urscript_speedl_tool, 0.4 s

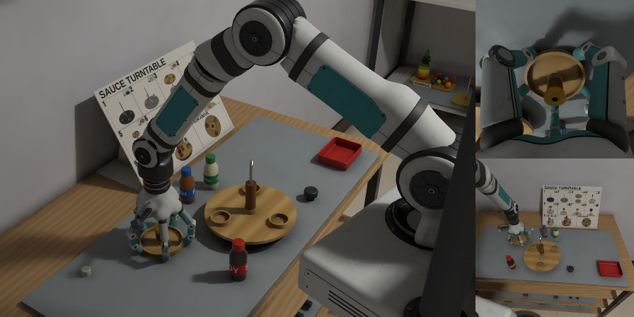R -176 903 1034, 0 100 0, -27 0 96, 100, tips 0 -58 147, 55 -18 147, 34 47 146, -34 47 147, -55 -18 147. Base. Camera 931, 0 55 84, 100 0 0

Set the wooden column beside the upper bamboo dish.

speedl(in_tool([0.000, 0.000, 0.000, 0.00, 0.00, 0.00]), a=5)
rq_move(69)
set_thumb([0.000, -0.020, 0.000])
set_index([0.021, -0.005, 0.000])
set_middle([0.011, 0.018, 0.000])
set_ring([-0.014, 0.018, 0.000])
set_little([-0.020, -0.006, 0.000])
set_base([0.000, 0.000, 0.000])
